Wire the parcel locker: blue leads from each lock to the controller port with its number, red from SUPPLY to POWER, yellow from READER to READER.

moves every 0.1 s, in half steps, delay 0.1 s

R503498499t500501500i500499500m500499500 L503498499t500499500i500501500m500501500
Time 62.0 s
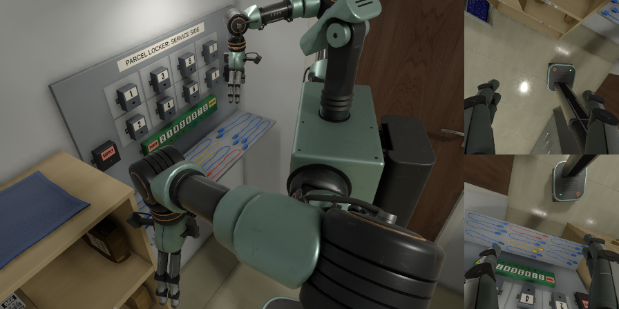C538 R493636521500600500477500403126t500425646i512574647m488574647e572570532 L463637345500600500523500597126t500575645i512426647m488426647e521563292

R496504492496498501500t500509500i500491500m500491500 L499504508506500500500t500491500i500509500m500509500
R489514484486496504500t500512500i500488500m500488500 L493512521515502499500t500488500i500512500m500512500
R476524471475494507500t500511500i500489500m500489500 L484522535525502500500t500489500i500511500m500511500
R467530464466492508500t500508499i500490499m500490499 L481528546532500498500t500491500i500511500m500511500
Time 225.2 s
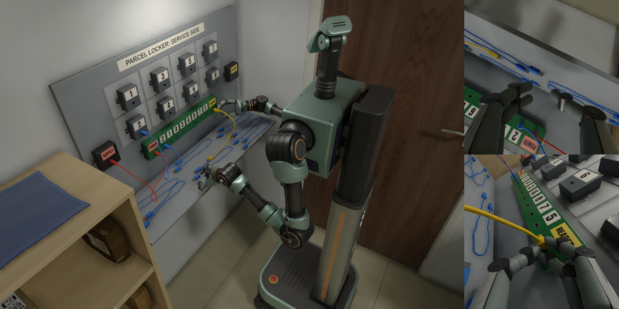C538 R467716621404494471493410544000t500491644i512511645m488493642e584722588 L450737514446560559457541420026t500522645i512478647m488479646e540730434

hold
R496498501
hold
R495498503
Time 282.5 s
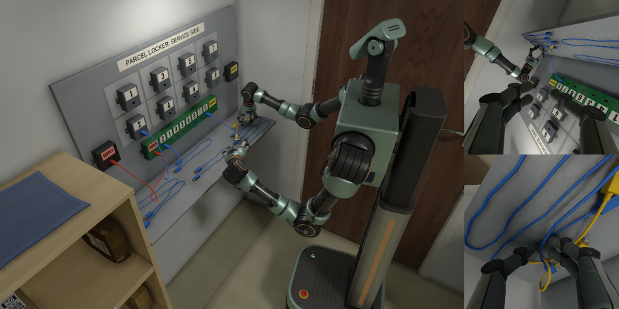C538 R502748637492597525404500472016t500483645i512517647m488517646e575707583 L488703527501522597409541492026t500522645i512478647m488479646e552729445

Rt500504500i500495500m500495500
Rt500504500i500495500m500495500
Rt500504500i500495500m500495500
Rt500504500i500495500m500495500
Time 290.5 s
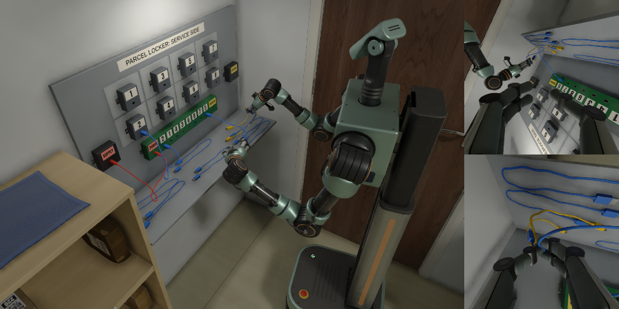C538 R508720625460574554451533419000t500495645i512501646m488504647e593721576 L488703527501522597409541492026t500522645i512478647m488479646e552729445

R508504509537500504500
R508506509537500502500
R508506509535500501500
R506506506529502501500
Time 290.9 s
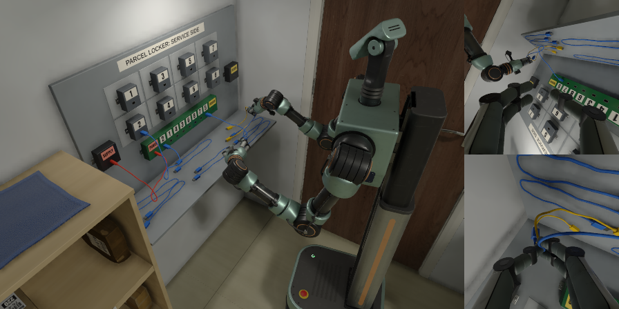C538 R509721627459557571451552430000t500495645i512501646m488504647e598727566 L488703527501522597409541492026t500522645i512478647m488479646e552729445

R505502504522500503500
R502500501512500502500
hold
hold
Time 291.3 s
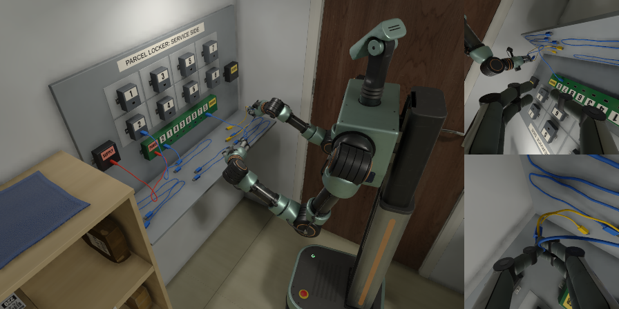C538 R510721628459547578450560437000t500495645i512501646m488504647e601729559 L488703527501522597409541492026t500522645i512478647m488479646e552729445

hold
hold
hold
hold
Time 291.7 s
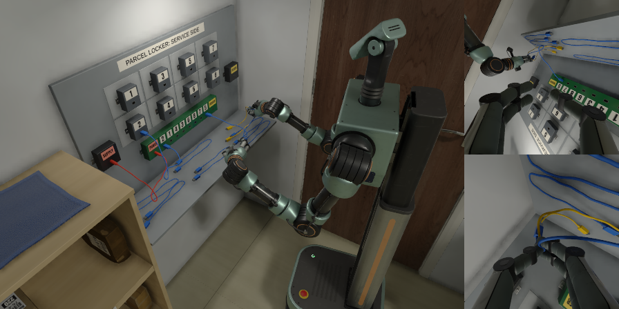C538 R510721628459547578450560437000t500495645i512501646m488504647e601729559 L488703527501522597409541492026t500522645i512478647m488479646e552729445

hold
hold
hold
R508472513
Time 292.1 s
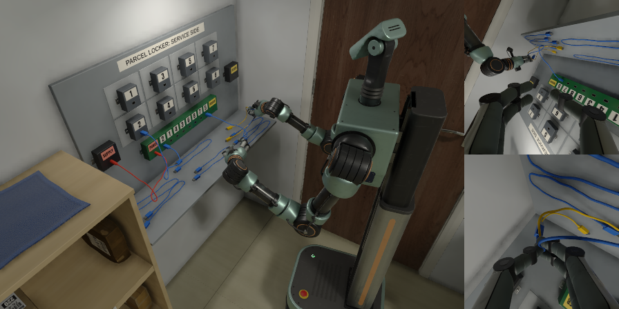C538 R510721628459547578450560437000t500495645i512501646m488504647e601729559 L488703527501522597409541492026t500522645i512478647m488479646e552729445

R514448528
R517432537
R518436535
R520432536
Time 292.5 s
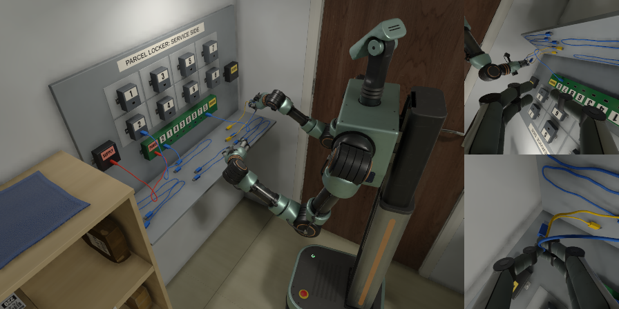C538 R512712634459547578450560437000t500495645i512501646m488504647e601727568 L488703527501522597409541492026t500522645i512478647m488479646e552729445

R517436531
R513458519
hold
R503496499
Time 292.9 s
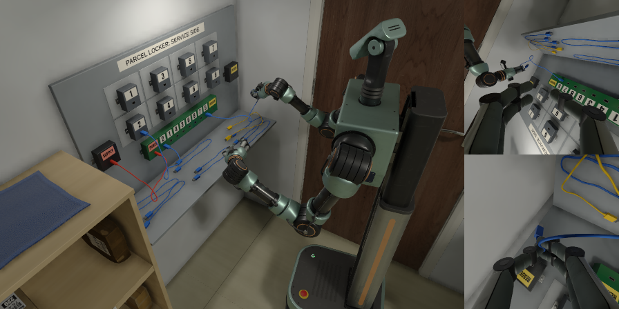C538 R515702640459547578450560437000t500495645i512501646m488504647e602721581 L488703527501522597409541492026t500522645i512478647m488479646e552729445

hold
hold
hold
hold
